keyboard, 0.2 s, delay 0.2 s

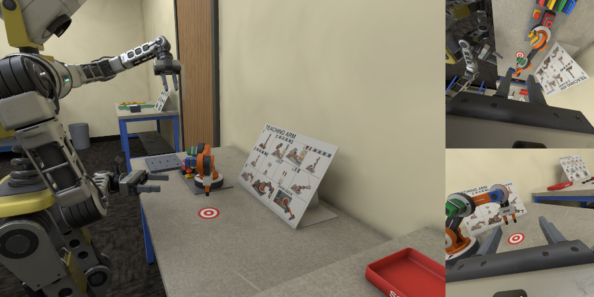R -213 364 797, 99 0 -11, -11 1 -99, 78. L -222 71 1131, 22 86 -46, 91 -2 41, 32. Base. Camera 1242, 0 29 96, 100 1 0

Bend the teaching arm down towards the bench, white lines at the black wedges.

B 2 0 0.0
